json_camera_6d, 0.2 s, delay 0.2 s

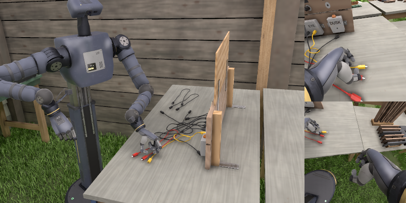R -371 161 1329, 11 67 73, 61 54 -58, 13, tips 18 27 106, 17 67 108, 6 43 74, -10 40 66, -21 39 60. L -9 268 1449, -3 99 -12, -99 -1 11, 14, tips 17 -27 106, 17 -67 107, 6 -44 74, -10 -40 66, -22 -39 60. Base. Camera 828, -5 -92 -38
{"right": {"position": [-0.371, 0.161, 1.329], "rotation": [0.788, -0.506, 0.350, 0.606, 0.540, -0.584], "gripper": 0.013, "thumb": [0.018, 0.027, 0.106], "index": [0.017, 0.067, 0.108], "middle": [0.006, 0.043, 0.074], "ring": [-0.010, 0.040, 0.066], "little": [-0.021, 0.039, 0.060]}, "left": {"position": [-0.009, 0.268, 1.449], "rotation": [-0.111, -0.127, -0.986, -0.993, -0.014, 0.113], "gripper": 0.014, "thumb": [0.017, -0.027, 0.106], "index": [0.017, -0.067, 0.107], "middle": [0.006, -0.044, 0.074], "ring": [-0.010, -0.040, 0.066], "little": [-0.022, -0.039, 0.060]}, "base": [0.000, 0.000, 0.000]}

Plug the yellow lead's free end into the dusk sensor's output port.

{"right": {"position": [-0.370, 0.160, 1.329], "rotation": [0.788, -0.506, 0.350, 0.606, 0.540, -0.584], "gripper": 0.013, "thumb": [0.018, 0.027, 0.106], "index": [0.017, 0.067, 0.108], "middle": [0.006, 0.044, 0.074], "ring": [-0.010, 0.041, 0.066], "little": [-0.021, 0.039, 0.060]}, "left": {"position": [-0.009, 0.292, 1.441], "rotation": [-0.016, -0.129, -0.991, -1.000, 0.029, 0.012], "gripper": 0.014, "thumb": [0.018, -0.027, 0.106], "index": [0.017, -0.067, 0.108], "middle": [0.006, -0.044, 0.075], "ring": [-0.011, -0.040, 0.066], "little": [-0.021, -0.039, 0.060]}, "base": [0.000, 0.000, 0.000]}
